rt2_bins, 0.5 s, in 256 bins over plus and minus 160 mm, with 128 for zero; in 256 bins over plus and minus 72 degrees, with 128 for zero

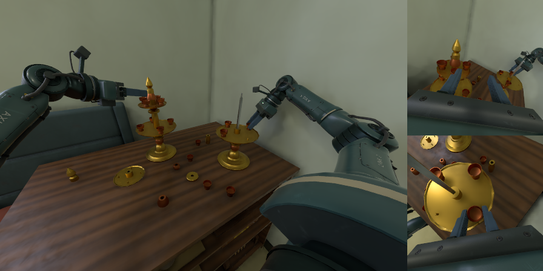R 414 -590 182, 39 37 -84, 68 -74 0, 32. L 616 -181 348, 31 -92 -24, -95 -32 2, 60. Base. Head -39 29. Camera 100 -57 440, 68 -55 -48, -63 -78 0

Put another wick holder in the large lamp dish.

0 128 128 126 128 128 128 153 128 128 128 128 128 128 116 128 128 128 128 128
